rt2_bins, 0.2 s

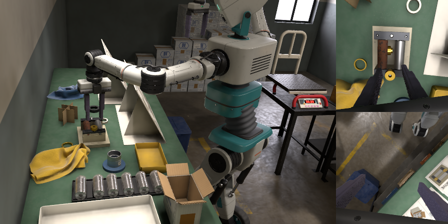R 421 -133 397, 0 0 -100, 0 100 0, 128. L 353 585 126, 0 1 -100, -31 -95 -1, 46. Base. Camera -694 1315 769, 59 -68 -43, -72 -68 9

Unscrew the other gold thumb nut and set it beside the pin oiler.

0 128 128 128 128 128 128 0 126 131 128 128 128 71 163 128 128 128
